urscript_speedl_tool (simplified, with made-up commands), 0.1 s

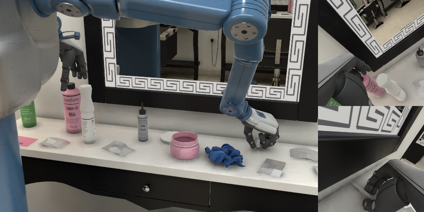R 388 720 1478, 6 96 29, 99 -10 13, 20, tips 22 44 176, 34 86 178, 9 86 178, -14 57 94, -30 55 85. L -339 474 1549, 0 100 0, -27 0 -96, 136, tips 21 15 175, 30 -148 177, 6 -149 178, -18 -150 173, -40 -147 146. Camera 746, 0 35 94, 100 1 0

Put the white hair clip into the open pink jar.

right: speedl(in_tool([0.000, 0.000, 0.000, 0.00, 0.00, 0.00]), a=5)
right: rq_move(230)
right: set_thumb([-0.004, 0.014, 0.000])
right: set_index([0.000, -0.017, 0.000])
right: set_middle([0.000, -0.018, 0.000])
right: set_ring([0.000, 0.000, 0.000])
right: set_little([0.000, 0.000, 0.000])
left: speedl(in_tool([0.000, 0.000, 0.000, 0.00, 0.00, 0.00]), a=5)
left: rq_move(0)
left: set_thumb([0.000, 0.000, 0.000])
left: set_index([0.000, 0.000, 0.000])
left: set_middle([0.000, 0.000, 0.000])
left: set_ring([0.000, 0.000, 0.000])
left: set_little([0.000, 0.000, 0.000])
